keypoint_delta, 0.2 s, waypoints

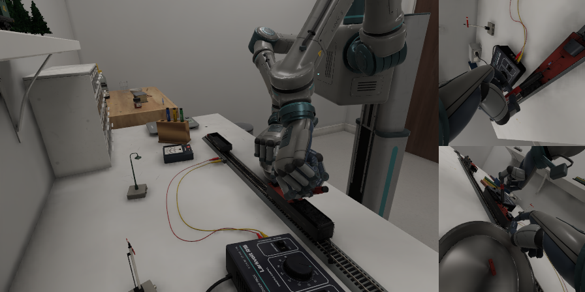R 124 329 593, -16 93 -34, -41 -37 -83, 0, tips 33 78 94, 29 110 115, 5 28 74, -8 26 69, -19 29 64. L 162 268 394, 58 74 -33, 76 -34 56, 0, tips 18 -37 104, 19 -58 104, 7 -32 70, -8 -28 64, -17 -31 57. Camera 364, -2 38 92, 100 5 0

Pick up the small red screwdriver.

R500499500500500500499500500t500501500m500500500r500500499l501500501 L499500498504499505497502499t500493495i501507495m500500501r500500500l501500501
